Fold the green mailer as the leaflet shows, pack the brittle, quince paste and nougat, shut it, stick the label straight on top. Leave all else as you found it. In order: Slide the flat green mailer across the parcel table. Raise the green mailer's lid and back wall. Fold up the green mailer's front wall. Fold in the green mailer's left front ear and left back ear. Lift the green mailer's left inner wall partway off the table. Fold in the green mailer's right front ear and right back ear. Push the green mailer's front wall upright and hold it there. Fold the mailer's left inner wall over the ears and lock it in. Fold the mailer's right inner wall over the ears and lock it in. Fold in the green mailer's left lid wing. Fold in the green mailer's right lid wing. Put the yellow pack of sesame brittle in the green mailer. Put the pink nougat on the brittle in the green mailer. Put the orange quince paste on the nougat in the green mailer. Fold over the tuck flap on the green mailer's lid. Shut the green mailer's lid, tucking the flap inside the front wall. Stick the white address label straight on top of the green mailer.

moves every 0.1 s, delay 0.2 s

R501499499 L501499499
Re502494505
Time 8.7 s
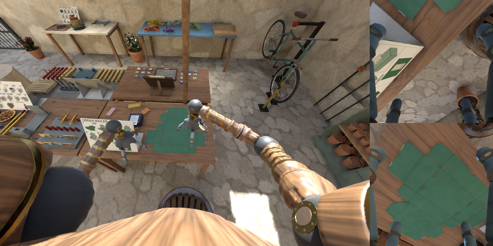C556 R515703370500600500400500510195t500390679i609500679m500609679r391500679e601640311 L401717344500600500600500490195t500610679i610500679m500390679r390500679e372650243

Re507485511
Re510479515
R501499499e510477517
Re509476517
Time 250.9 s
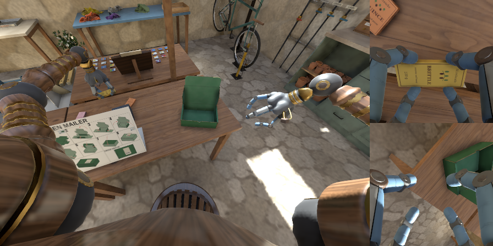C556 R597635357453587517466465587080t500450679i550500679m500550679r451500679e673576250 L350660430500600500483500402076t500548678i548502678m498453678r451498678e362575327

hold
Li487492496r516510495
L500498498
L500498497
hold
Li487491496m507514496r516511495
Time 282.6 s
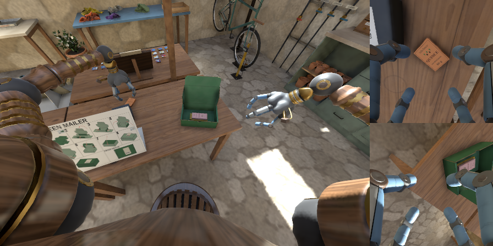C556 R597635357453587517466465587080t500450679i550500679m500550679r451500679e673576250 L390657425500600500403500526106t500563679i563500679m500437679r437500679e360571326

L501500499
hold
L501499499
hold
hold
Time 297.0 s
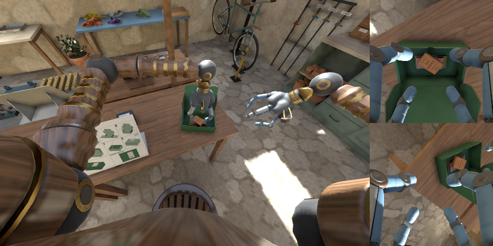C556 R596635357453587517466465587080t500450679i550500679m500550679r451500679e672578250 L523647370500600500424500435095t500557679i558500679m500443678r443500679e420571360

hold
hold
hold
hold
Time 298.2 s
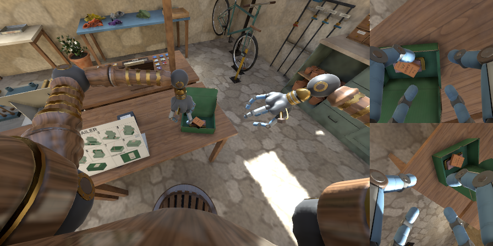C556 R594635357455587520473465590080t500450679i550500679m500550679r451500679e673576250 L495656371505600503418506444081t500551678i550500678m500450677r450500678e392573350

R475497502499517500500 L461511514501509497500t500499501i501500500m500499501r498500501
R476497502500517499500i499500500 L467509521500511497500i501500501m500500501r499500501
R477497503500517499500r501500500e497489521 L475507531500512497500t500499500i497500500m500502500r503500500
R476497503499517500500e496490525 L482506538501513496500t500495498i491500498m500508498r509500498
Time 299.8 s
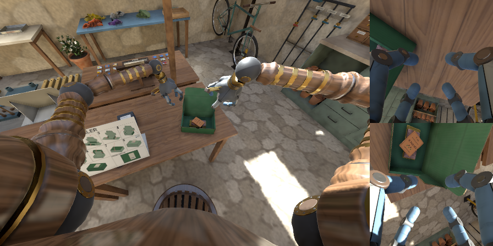C556 R547626382492590542559470575075t500453679i547500679m500547679r453500678e650563307 L482671424536593498410535525072t500547678i544500678m500455678r456500678e389589344

R465486531500512499500e454491540 L526509521507514492500t500499500i503500501m500498501r497500501
R467488532500512499500m500501501r499500501e453494536 L529511516506513492500i498500500m500503499r502500500
R477497536501508500500e463500526 L533511510506512491500t500494498i491500497m500509497r509500497
R489506536501504500500e474506517 L537512505506511490500t500498501i500500501m500500501r500500501
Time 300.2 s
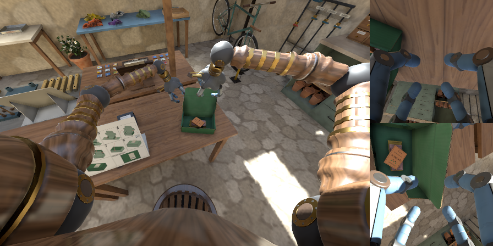C556 R532620396501591541572471563072t500454679i545500679m500545679r454500678e631558326 L493676435547588497423543548066t500544678i541500678m500458678r459500678e402596348

R499506522501502500500r501500500e487505508 L541513499506510490500t500499500i498500500m500502500r502500500
R502502506 L545515492506509489500t500502502i504500502m500496502r496500502
L547515488506508489500t500500501i500500501m500501500r500500501e530522496
L548515486506507488500t500496499i495500499m500505499r505500499e533520497
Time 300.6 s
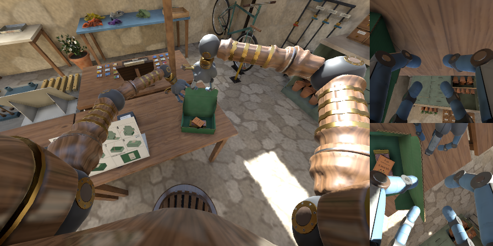C556 R527621408504591541576471558072t500454679i546500679m500545679r454500679e619557334 L509681437559581494440549563061t500542678i539500678m500461678r462500678e416603350

L548517486505507488500t500499500i501500500m500499500r499500500
L545517487505507489500t500496499i495500499m500505499r505500499
L528510491503504493500t500500501i503500501m500497501r497500501
L509502496
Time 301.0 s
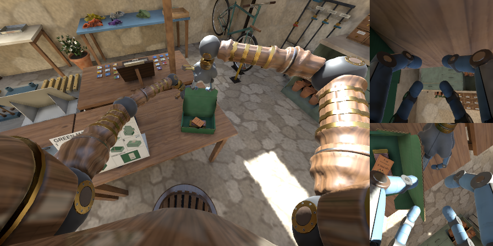C556 R527622408504591542576470558072t500454679i546500679m500545679r454500679e619558334 L530689432571570492457552574058t500540678i537500678m500462678r463500678e428613349

L500498498
hold
hold
hold
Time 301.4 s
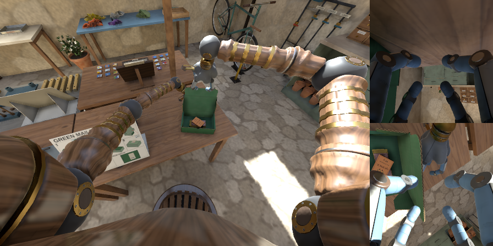C556 R527622408504591542576470558072t500454679i546500679m500545679r454500679e619558334 L535691431574567492461553575059t500540679i539500679m500461678r461500679e433616347

L501498499
L501497498
hold
hold
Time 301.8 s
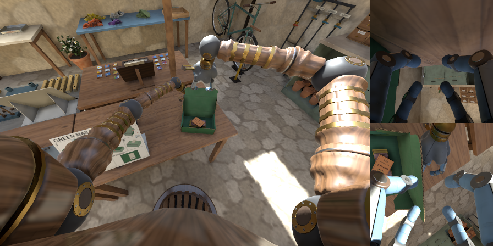C556 R527622408504591542576470558072t500454679i546500679m500545679r454500679e619558334 L535690431574567492461553575060t500540679i539500679m500460678r461500679e434616347

hold
R500508498i499500500m500498499r501500500 L500499499
R500517498501500500500t500505499i493500498m500492498r507500498
R500519498t500502500i498500500m500497500r502500500
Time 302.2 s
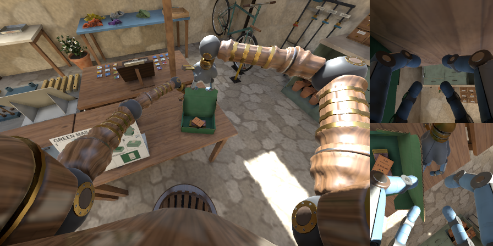C556 R527622408504591542576470558072t500454679i546500679m500545679r454500679e619558334 L535690431574567492461553575060t500540679i539500679m500460678r461500679e433616348

R500516498t500504500i496500500m500496500r504500500
R500513498t500503501i497500501m500497501r503500501
R500510498t500506500i494500500m500496500
R499508497501500500500i496500500m500495500r505500500
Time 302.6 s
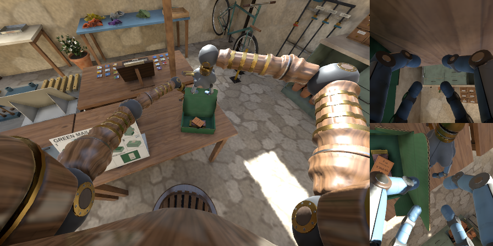C556 R527630408504591542576470558064t500458679i542500678m500541679r458500679e619563334 L535690431574567492461553575060t500540679i539500679m500460678r461500679e434616347

R499506497502500500500t500505500i495500500m500495500r505500500e500503500
R499504496503500500500t500504500i496500500m500495500r505500500
R500502495503500500500t500507500i493500500m500495500r507500500
R500501494504500499500t500505500i495500500m500495500r505500500
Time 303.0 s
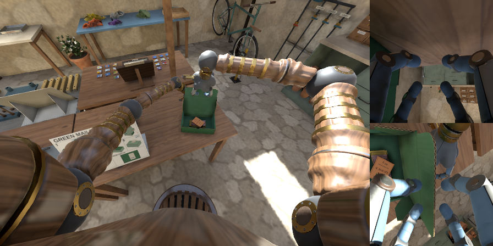C556 R527634407504590544576469557052t500464679i536500679m500535679r464500679e620565334 L535690431574567492461553575060t500540679i539500679m500460678r461500679e434616348

R499500494505500499500t500506500i494500500m500495500r507500500
R499500494505500500500t500505500i495500500m500495500
R499501494504500500500t500507500i493500500m500493500r507500500
R500501494504500499500t500505500i495500500
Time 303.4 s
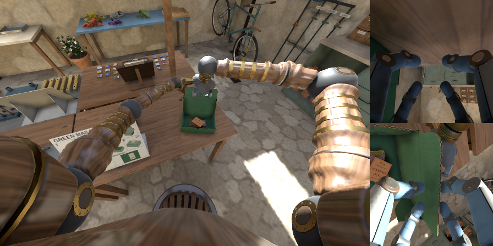C556 R527634406504587550576465555040t500471679i530500679m500530679r470500679e621566333 L535690431574567492461553575060t500540679i539500679m500460678r461500679e434616348

R499500493505500499500t500506500i493500500m500493500r507500500
R499500494505500500500t500505500m500494500r506500500
R499500494505500500500t500507500i493500500m500492500r508500500e501502499
R499501494505500499500
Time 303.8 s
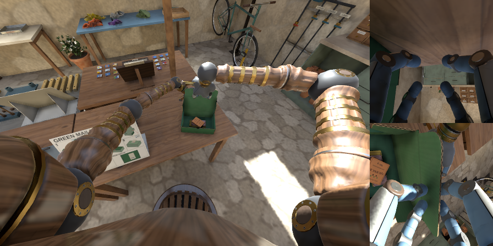C556 R527635403505583556575460553026t500478679i523500679m500523679r477500679e622567332 L535690431574567492461553575060t500540679i539500679m500460678r461500679e434616348

R498501493505500499500t500505500i494500500m500493499r506500499
R499501493505500500500t500505500i497500499m500498499r501500499
R499501494506500500500t500505500i500500499
R499504495510500499500t500503498i493500497m499492496r507501497e500506500
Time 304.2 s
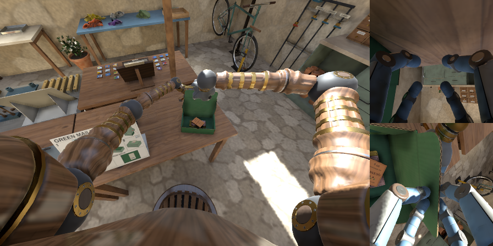C556 R527636402505579562575456549014t500484679i518500680m500518680r482499680e623568332 L535691431574567492461553575060t500540679i539500679m500460678r461500679e434616348

R500507495516500498500t500510493i480499489m499479488r518500490e497509501
R500508495519500498500t500517488i469498481m498467479r528500482
R499509496519500498500t500519487i467497478m497466477r529502480
R500511498519501498500i470496479m496468478r527504482
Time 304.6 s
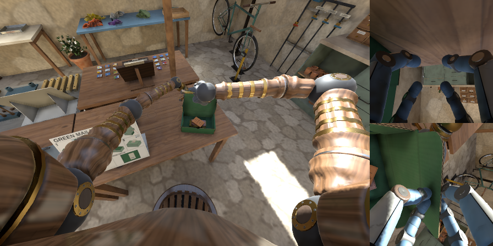C556 R527637400506566575574447541009t500487678i516502679m502516679r487498677e623570332 L535690431574567492461553575060t500540679i539500679m500460678r461500679e434616348

R500512500519500498500i472496480m496471480e496542495
R500512501520500498500i473497481r526505482e499556488
R500513502520500498500r526503482e498561483
R500515502520500498500i474497482r526502481e497559480
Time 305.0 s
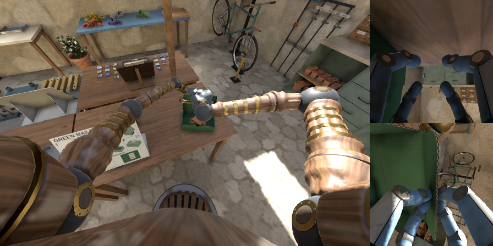C556 R527640400507544590573437525003t500489676i512501677m501512677r489498676e622582331 L535690431574567492461553575060t500540679i539500679m500460678r461500679e434616348

R501516502520500498500e496558476
R501517503520500498500e495555474
R501518503520501498500t500518488i475497483m497474482e491545479
R501520503519501498500e489538483
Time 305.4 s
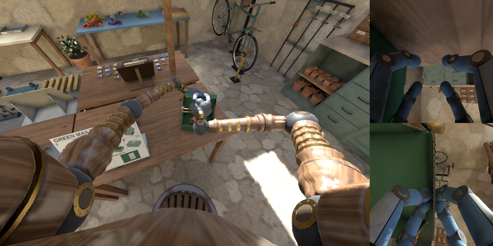C556 R527645402508516598572431506003t500489676i512501676m501511677r490498676e622607322 L535690431574567492461553575060t500540679i539500679m500460678r461500679e434616348

R501521504519500498500e487536482
R501523504518500498500e486537480
R501522502516500498500e484533482
R500517500509500498500e489521489
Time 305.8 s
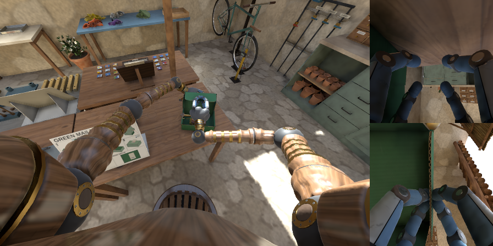C556 R527651404509487599570430485003t500489677i511501676m501511677r490498676e618625314 L535690431574567492461553575060t500540679i539500679m500460678r461500679e434616348

R500510499502500499500t500520486i475496483
Rm495474482
hold
hold
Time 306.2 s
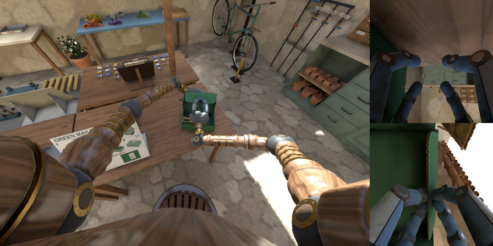C556 R527654405509473596569432475004t500488677i512502677m502512677r489498676e613634309 L535690431574567492461553575060t500540679i539500679m500460678r461500679e434616348

Ri476495484m494475483r526502481
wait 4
Rt500521485i476494484m493476484r527502480
hold
hold
Ri477493485r527502479
hold
hold
Rt501522484m492477485r528502479
hold
Ri478493486r528503478
hold
R500505498 L500499498
R500500494493499501500i478492486m491478485 L504500496
R499495489489499501500t501520485i481492488m491480488r526502480 L507502493
R499491486488500501500t501518487i486492491m490485491r523502483 L509502492
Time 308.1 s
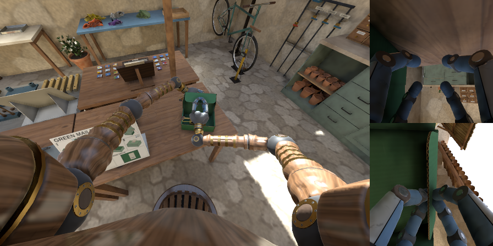C556 R527654404509473596569432475004t500489677i512502677m502512677r490498676e613634309 L535690431574567492461553575060t500540679i539500679m500460678r461500679e434616348

R499490486489500501500t501513492i491496495m496490495r516502489 L508502492
R499490487491500500500t500504498i497498499m498497499r506500497 L508501492
R499490488492500500500t500499500i501500500m501501500r499500500 L508502492
R499491488493500501500t500498500i501500500m500501500r499500500e506495499 L508502492
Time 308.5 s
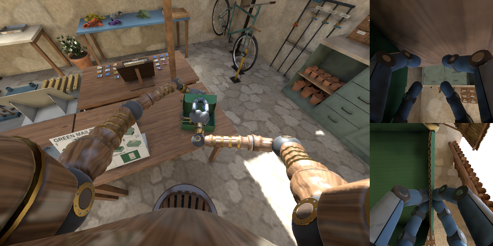C556 R526651399508487599570430485003t500489676i512501677m501512677r490499676e618632307 L539691429574567492461553575060t500540679i539500679m500460678r461500679e434617347

R499491486493500501500t500501499i499500499m500499499r501500499e505496500 L509502492
R498490483492500501500t500500499i499500499m500499499r501500499e504498498 L509501492e507499501
R498488481492500501500t500497501i503499500m499503500r497501501e504499497 L508502492
R497486479491500501500t500489501i508499500m499509500r491501501e503499498 L504500495
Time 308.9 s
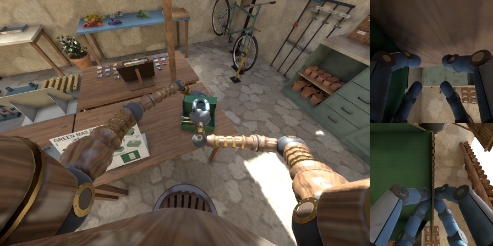C556 R526647394508499600570429493008t500487677i514502678m502514678r487499677e621630306 L543692426574567492461553575060t500540679i539500679m500460678r461500679e435619346

R497486477489500501500t500493501i504499500m499504500r495501501e501500498
R498486480488501501500t500491501i508499501m499508501r491501501e499501499
R499486484487501501500t500497501i504499501m499504501r495500501e497502501
R499487489485501501500t500494501i508500501m499508501r492500501e495502503
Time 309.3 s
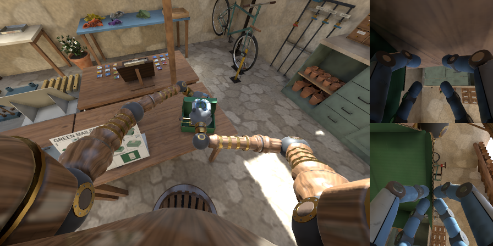C556 R525643385508514599571430504021t500479678i519501677m501519678r482499678e623630305 L545693424574567492461553575060t500540679i539500679m500460678r461500679e435619346

R499487492484500501500t500498500i504500501m500504500r496500501e493502504
R499488495483500502500t500495500i506500500m500506500r493500500e491501507
R499489497482500502500t500498500i502500500m500503500r497500500e488500510
R498488498481500502500t500495500i505500500m500505500r494500500e485499512
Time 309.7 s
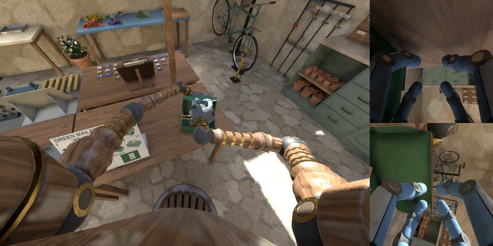C556 R525638380508535593572434519033t500473679i526500679m500526679r475500679e621631305 L545693424574567492461553575060t500540679i539500679m500460678r461500679e435619347

R499489499481501502500t500498500i503500500m500503500r497500500e483498514
R499490501482501501500t500495500i505500500m500505500r495500500e483496516
R500491504482500501500t500498500i503500500m500503500r498500500e484494517
R500492508481500502500t500495500i505500500m500505500r495500500e488486520
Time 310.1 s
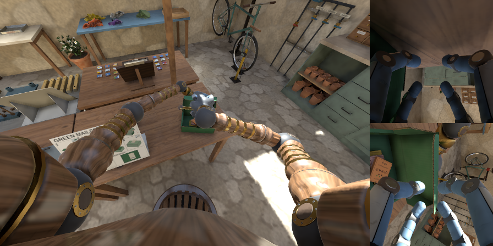C556 R525634378507561579574444537041t500469679i530500679m500530679r470500679e615630310 L545693424574567492461553575060t500540679i539500679m500460678r461500679e435619347

R501494512481500502500t500498500i503500500m500503500r497500500e497472524
R502496518482500501500t500496500i505500500m500505500r495500500e504461526
R502498522482500502500i503500500m500503500r497500500e506457524
R502499526481500502500t500496500i505500500m500504500r496500500e505454523
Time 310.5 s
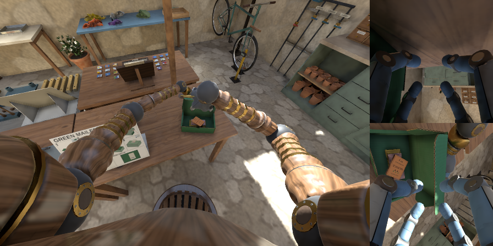C556 R525632381505580559575458551050t500465679i534500678m500535679r466500679e611623319 L545693424574567492461553575060t500540679i539500679m500460678r461500679e435619346

R503499530481500502500i503500500e501452523
R503500531481500502500t500496500i504500500m500504500r496500500e499453521
R503501531481500503500e494454520
R503502531482500503500t500496500i504500500m500504500r496500500e489455519
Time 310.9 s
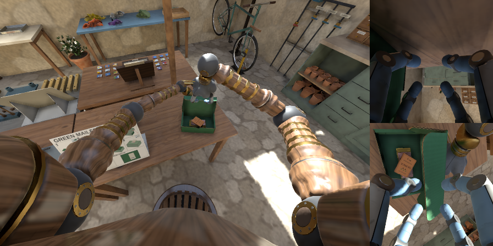C556 R526632392504594534576475560058t500461679i539500678m500538679r462500679e612603330 L545693424574567492461553575060t500540679i539500679m500460678r461500679e435619346

R504501529484500502500m500503500e485460517
R503500518490500502500e488475511
R501500506e494494504
Re498500501
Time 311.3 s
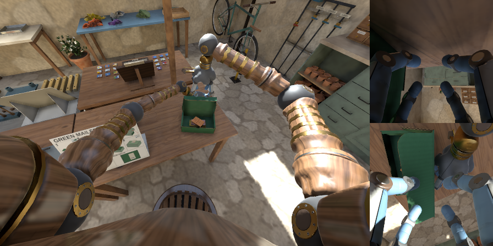C556 R527633405501600507576495565066t500457679i543500679m500542679r458500679e607584338 L545693424574567492461553575060t500540679i539500679m500460678r461500679e435619346

hold
hold
R500500499
hold
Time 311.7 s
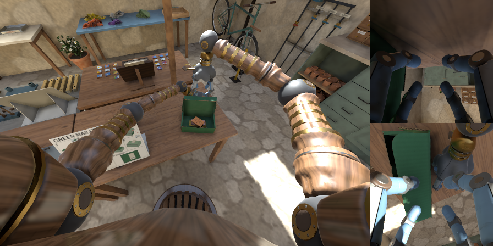C556 R527633406500600504576498565067t500457679i543500679m500543679r457500679e607581339 L545693424574567492461553575060t500540679i539500679m500460678r461500679e434619346

hold
L499499498
hold
hold
hold
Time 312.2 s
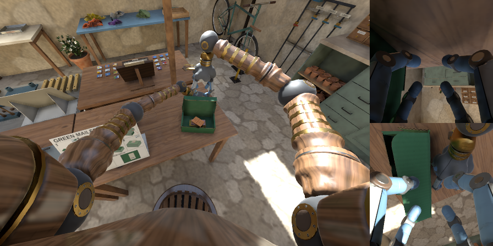C556 R527633406500600504576498565067t500457679i543500679m500543679r457500679e607581339 L545693424574567492461553575060t500540679i539500679m500460678r461500679e435619346

R499507497 L499499498
R498515494501499499500 L498499496
R497516488503499499500 L497499495500499500500
R497512482505499500500 L497499495
R499509478507499500500
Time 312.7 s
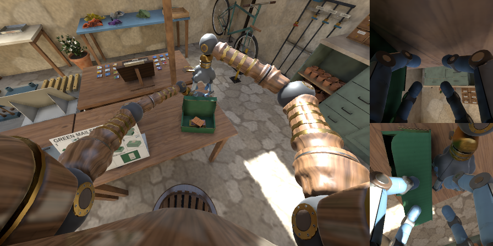C556 R527637405501600504576497565067t500457679i543500679m500543679r457500679e607583338 L545693423574567492461553575060t500540679i539500679m500460678r461500679e434619346

R499509477507500500500
R499510477507500499500t500499500
R498510477507500499500e511510491
R498511478508500499500e511509491
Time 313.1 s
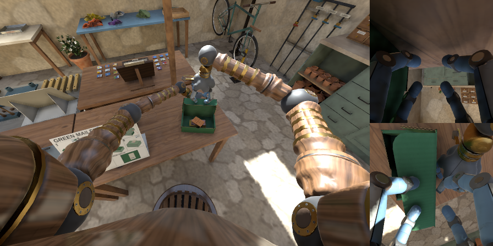C556 R526641398501599514575490565067t500457679i543500679m500543679r457500679e613589334 L544693422574567492460553575060t500540679i539500679m500460678r461500679e432620345

R498512478510500499500e511510490
R498513478511500499500e511512489
R498514479512500499500r499500500e510513489
R499515480513500499500
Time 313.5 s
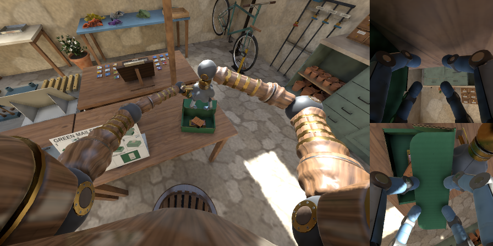C556 R525646389502596527575481563067t500457679i543500679m500543679r457500679e619594329 L544694422574567492460553575060t500540679i539500679m500460678r461500679e432620345

R499516480513500499500
R498516482512500499500
R498516486510500499500
R499514492506500499500i500499501m499500501e502507496
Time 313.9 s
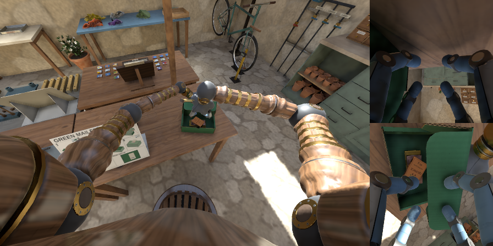C556 R525652381503589546575468558068t500456679i544501678m501544679r456500679e623600324 L544694423574567492460553575060t500540679i539500679m500460678r461500679e432620346

R499513497 Li501500500
R500511500497500500500
R500511501493500500500i500498500m499500500 Li501500501
R500511502491500500500 Li501500501
